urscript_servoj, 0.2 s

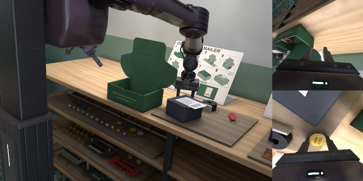R joints 74 20 -104 49 -55 1 91, 625 -172 826, 15 9 -99, -50 86 0, 56. L joints -21 32 17 130 -71 -37 58, 414 234 960, 54 -31 -79, 49 87 0, 40. Torso joints 812. Base. Camera -464 -748 1282, 73 60 -33, 65 -75 8
servoj([1.2886, 0.3527, -1.8221, 0.8590, -0.9586, 0.0148, 1.5902]) # right
rq_move(125) # right
servoj([-0.3602, 0.5536, 0.2988, 2.2634, -1.2425, -0.6505, 1.0193]) # left
rq_move(162) # left
set_torso([0.812])
set_base([0.000, 0.000, 0.0000])

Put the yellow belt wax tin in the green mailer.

servoj([1.2888, 0.3518, -1.8217, 0.8590, -0.9604, 0.0144, 1.5908]) # right
rq_move(148) # right
set_base([0.000, 0.000, -0.0002])
